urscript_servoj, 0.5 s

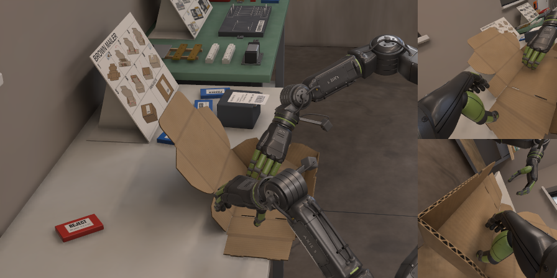R joints 100 25 -109 80 -54 37 111, 568 4 818, 40 11 -91, -18 98 3, 60, tips 14 9 124, 20 83 125, 4 84 125, -13 85 122, -27 87 110. L joints 36 45 -3 106 70 -78 6, 526 274 891, 19 -34 -92, -89 33 -31, 60, tips 15 -9 125, 21 -84 125, 4 -84 125, -13 -85 121, -28 -87 109. Torso joints 253. Base. Camera 90 1480 1724, 35 -82 -45, -93 -37 -4
servoj([1.7508, 0.4334, -1.8948, 1.4040, -0.9508, 0.6433, 1.9290]) # right
rq_move(95) # right
set_thumb([0.014, 0.009, 0.124]) # right
set_index([0.020, 0.083, 0.125]) # right
set_middle([0.004, 0.084, 0.125]) # right
set_ring([-0.013, 0.085, 0.122]) # right
set_little([-0.027, 0.087, 0.110]) # right
servoj([0.6295, 0.7895, -0.0595, 1.8581, 1.2159, -1.3652, 0.1007]) # left
rq_move(96) # left
set_thumb([0.015, -0.009, 0.125]) # left
set_index([0.021, -0.084, 0.125]) # left
set_middle([0.004, -0.084, 0.125]) # left
set_ring([-0.013, -0.085, 0.121]) # left
set_little([-0.028, -0.087, 0.109]) # left
set_torso([0.253])
set_base([0.000, 0.000, 0.0000])

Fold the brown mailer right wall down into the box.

servoj([1.7199, 0.4240, -1.9021, 1.3852, -0.9556, 0.6357, 1.9110]) # right
set_thumb([0.016, 0.010, 0.125]) # right
set_index([0.022, 0.085, 0.126]) # right
servoj([0.5965, 0.7068, -0.0613, 1.8163, 1.0252, -1.3126, 0.4407]) # left
set_thumb([0.015, -0.009, 0.124]) # left
set_index([0.021, -0.083, 0.125]) # left
set_ring([-0.013, -0.084, 0.121]) # left
set_base([0.000, 0.000, -0.0002])
